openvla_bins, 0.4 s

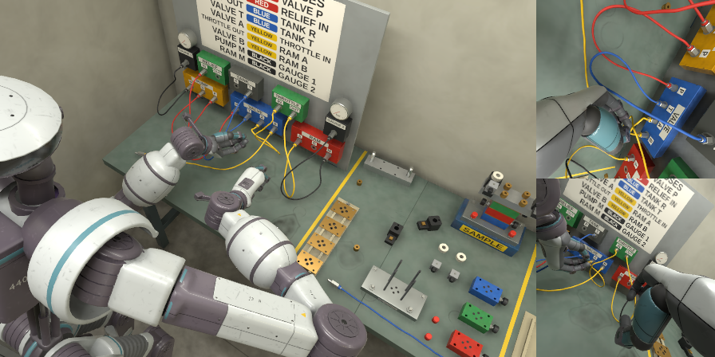R -35 35 1366, 22 25 94, 51 -85 11, 19, tips 24 31 133, 26 86 135, 9 55 93. L -89 -149 1515, 89 -32 33, 16 -45 -88, 0, tips 24 -59 145, 32 -74 151, 9 -71 150. Base. Camera 2067, 2 -59 -80

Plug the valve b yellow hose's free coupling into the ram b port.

128 128 128 128 128 128 41 128 128 128 128 128 128 128 128 128 98 142 96 135 144 165 63 126 142 133 129 123 130 128 122 131 128 128 128
